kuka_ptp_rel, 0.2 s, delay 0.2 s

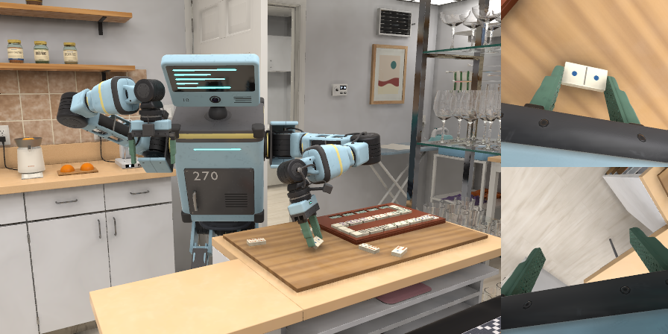R joints 149 42 -92 114 -59 99 -107, 396 -172 263, 0 0 -100, 0 100 0, 110. L joints 121 54 -102 116 73 -94 -55, 484 314 41, 16 32 -94, 89 -46 0, 53. Torso joints 412. Base. Camera 1624 155 470, -98 -2 -18, -2 100 -1

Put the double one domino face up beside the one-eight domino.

R: PTP_REL {A1 -0.31, A2 0.08, A3 -0.19, A4 0.23, A5 -0.19, A6 -0.26, A7 0.03}
L: PTP_REL {A1 0.48, A2 -4.15, A3 -4.85, A4 0.36, A5 -3.72, A6 -3.41, A7 4.81}
L: GRIP(41.7)
SET_torso({t1 2.0})
